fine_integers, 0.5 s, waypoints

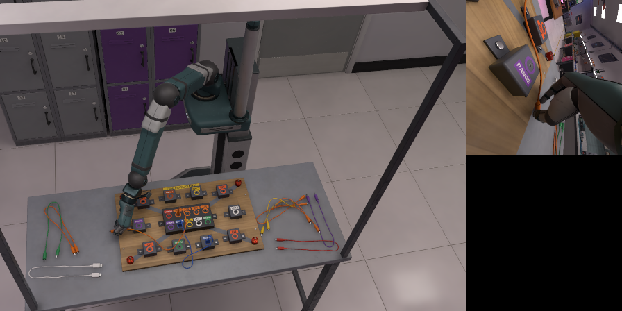R 514 514 23, 52 -3 -86, 13 99 4, 8, tips 16 30 124, 16 63 125, 6 43 74. Base. Camera 459 1627 1846, -22 -60 -77, -97 22 10
51441,51448,2309,1787,25926,61,830,1550,2995,12397,1575,6308,12500,632,4342,7353,0,0,0

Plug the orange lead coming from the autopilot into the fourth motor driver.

51394,51520,1535,1777,25928,77,0,1599,4218,12110,1654,5207,12209,633,4311,7108,-3,0,-1
